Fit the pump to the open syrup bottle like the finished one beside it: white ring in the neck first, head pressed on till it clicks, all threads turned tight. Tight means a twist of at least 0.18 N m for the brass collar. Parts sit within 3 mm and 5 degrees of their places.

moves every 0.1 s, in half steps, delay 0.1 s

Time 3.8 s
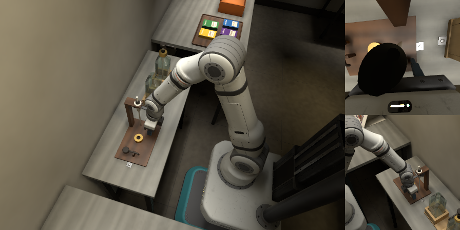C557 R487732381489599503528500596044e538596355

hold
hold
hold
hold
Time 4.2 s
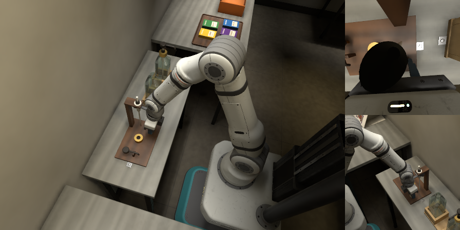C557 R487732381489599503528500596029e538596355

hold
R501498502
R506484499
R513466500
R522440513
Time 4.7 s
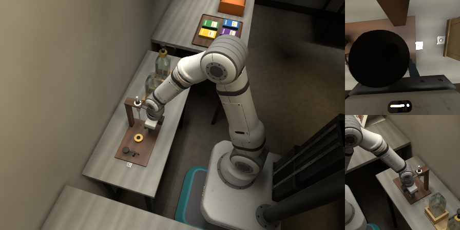C557 R488731381489599503528500596028e539595354

R530420532
R531410545
R532410551
R528410555
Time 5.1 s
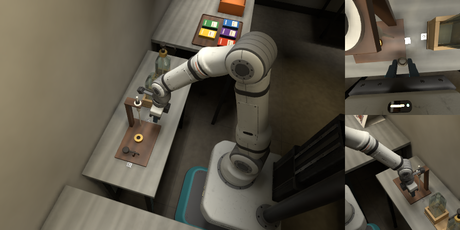C557 R494713388488599503528501596028e552589350

R525410559
R515414566
R506420573
R491428581
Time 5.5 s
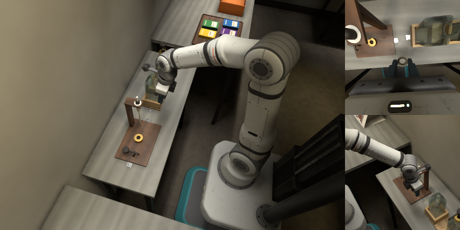C557 R498694401488599503527501596028e563586347

R478438585
R463452586502500499500
R455466581
R462480562
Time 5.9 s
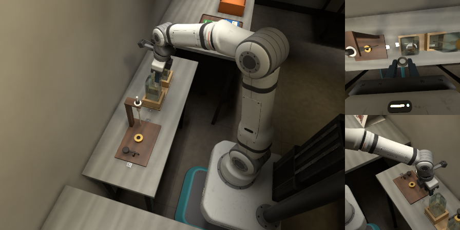C557 R493681419489599503527500596028e559588353

R472490539
R487496518
R494500505
hold
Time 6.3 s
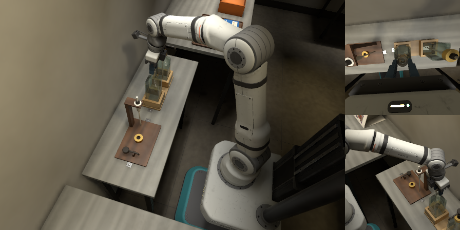C557 R488679427489599503527500596028e554591360

R500500500
hold
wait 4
R502510499
R502520499
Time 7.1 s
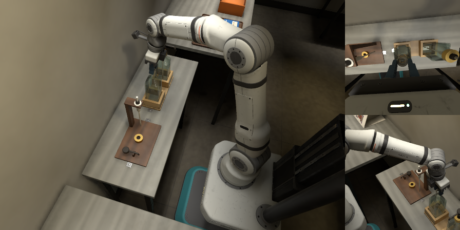C557 R488679427489599503527500596028e554591360

R502522499
R500518500
R500516500
R500514500
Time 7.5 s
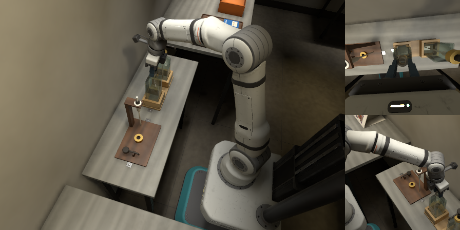C557 R488684426489599503527500596028e553592361

R500508500
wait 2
R500502500500500500510
R500502500500500500508
hold
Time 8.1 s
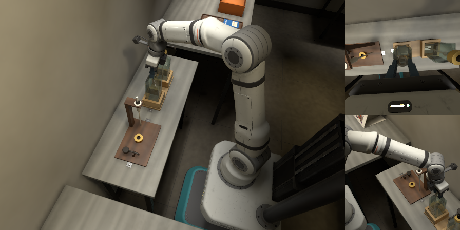C557 R488685426489599503527500596028e553592361

hold
hold
hold
R502492499
R504478498
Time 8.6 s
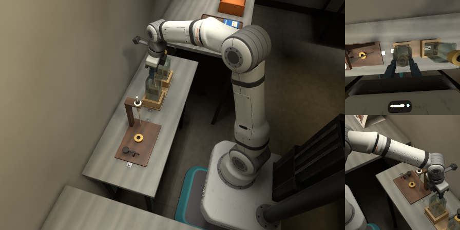C557 R488685426489599503527500596036e553592361

R499464485500500500497
R488454459499500498500
R477454431498500496500
R469464412499500494500
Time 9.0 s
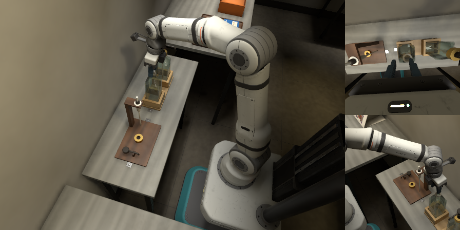C557 R487677420490599503527500596033e555590358

R468474406498500492500
R467480403496500493500
R466482405496500493500
R467484407496500493500
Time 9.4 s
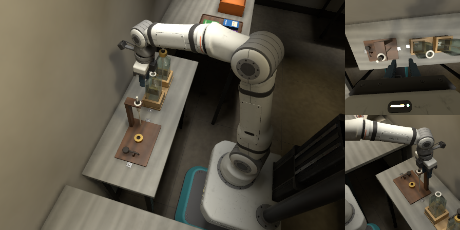C557 R481672403494600502528500596033e556588349

R472492422496500493500
R483498448497498495500
R491502473498500496500
R496502488
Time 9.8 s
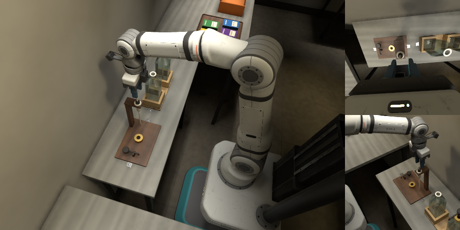C557 R475670386500600501527499596033e555587345

R498500496
hold
hold
hold
R500516500
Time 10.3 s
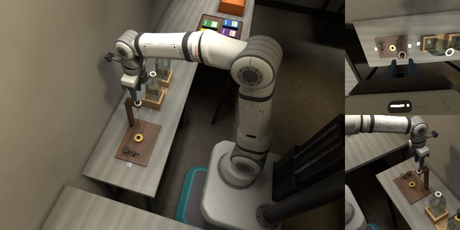C557 R475670385500600500528500596033e554587344

R499532498
R499544498
R500546500
R502544499
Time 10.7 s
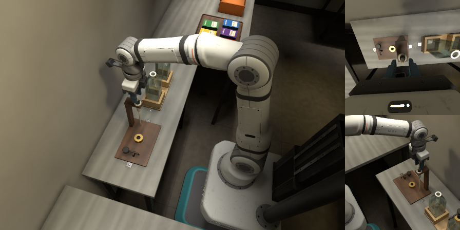C557 R474676385500600500528500596033e553588345

R502536499
R500520500
R500506500
hold
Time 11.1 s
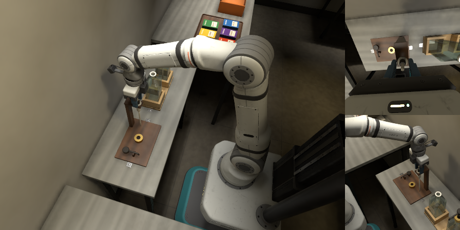C557 R474684385500600500528500596033e550589346

R500498500500498500476
hold
R500500500
hold
hold
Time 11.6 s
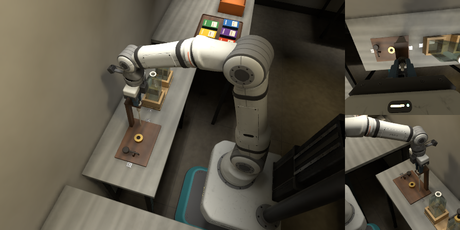C557 R474684385500600500527500596017e550589346

hold
R500498500
R500484500
R500466500
R500444500
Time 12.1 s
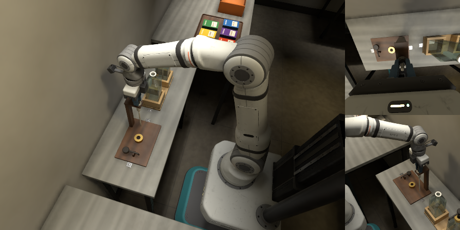C557 R474683385500600500527500596017e551589346

R500426500
R500412500
R500402500
R500396500
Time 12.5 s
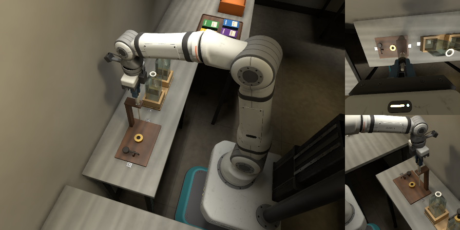C557 R474670385500600500527500596017e555587344

R500394500
R500392500
R500394504
R506402521
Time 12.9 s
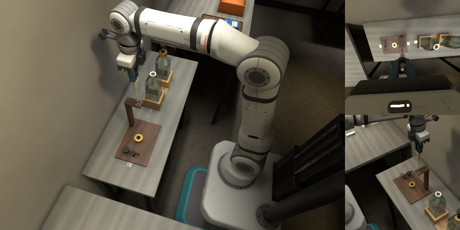C557 R474648385500600500527500596017e557586343

R514418545
R523454573
R530490595
R534510604
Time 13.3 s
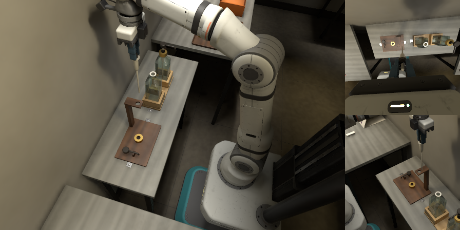C557 R477628393500600500527500596017e555587346

R534516604500502500500
R532516600
R530514595
R523512572
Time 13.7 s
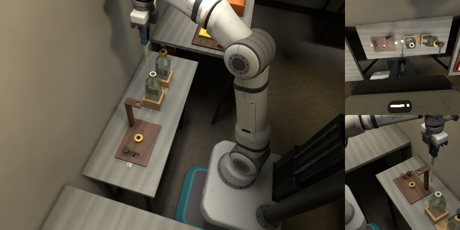C557 R484630415500600499527501596017e552590356

R515508544
R508502521
hold
hold
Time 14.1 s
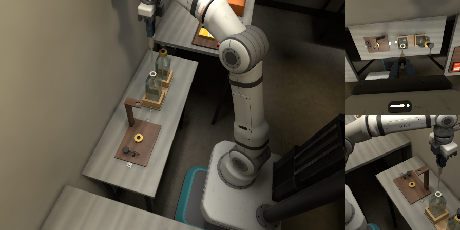C557 R488632426500600500527500596017e551592361

hold
R500500500
hold
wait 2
R500514500
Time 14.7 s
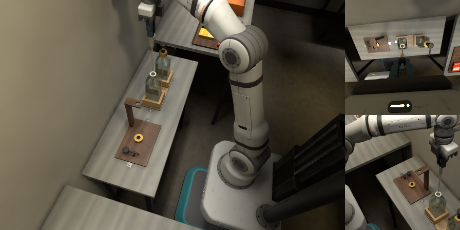C557 R488632427500600500527500596017e551592362

R500532500
R502556499
R502574499
R500588500
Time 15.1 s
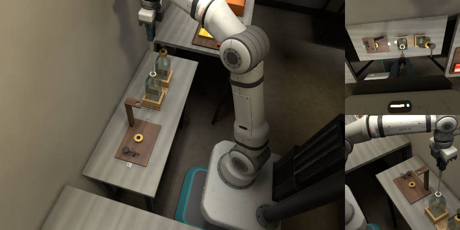C557 R488639427500600500527500596017e552592361

R498596501
R499598498
R501592497
R500574500
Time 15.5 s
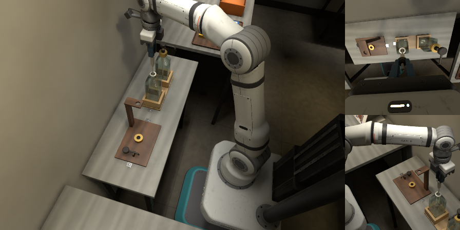C557 R488659427500600500527500596017e552592361

R500554500
R500542500
R500536500
R500538500
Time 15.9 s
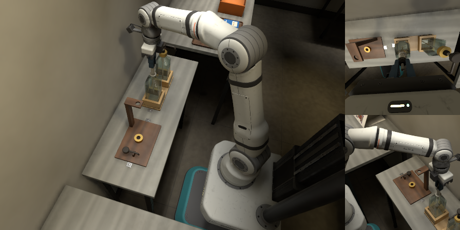C557 R488672426500600500528500596017e550593362

R502540499
R502540499
R500534500
R500520500
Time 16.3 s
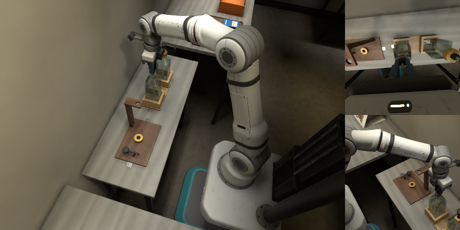C557 R488681426500600500528500596017e549594363

hold
hold
R500500500
hold
hold
